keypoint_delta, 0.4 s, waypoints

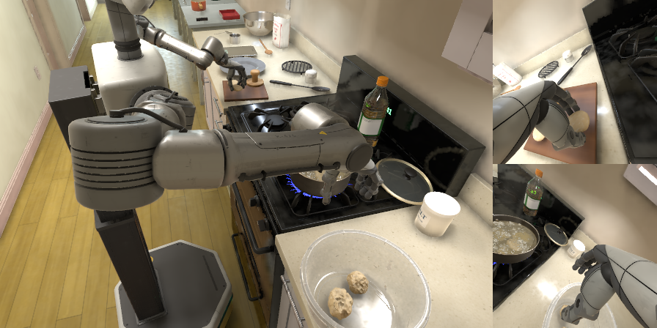R 221 511 522, 0 100 0, 94 0 35, 77, tips 11 4 134, 25 98 136, 6 98 135, -11 98 131. L -44 694 1445, 5 100 -7, -80 0 -60, 42, tips 14 -21 134, 25 -79 136, 7 -80 136, -11 -75 132. Base. Camera 1701, 0 63 77, 100 0 0

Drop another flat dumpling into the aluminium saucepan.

R500500500504500501496500498t500501501i500500500m500500500r500500500 L526466437547475432545476419t500497500i500501500m500501500r500501500 B500500500
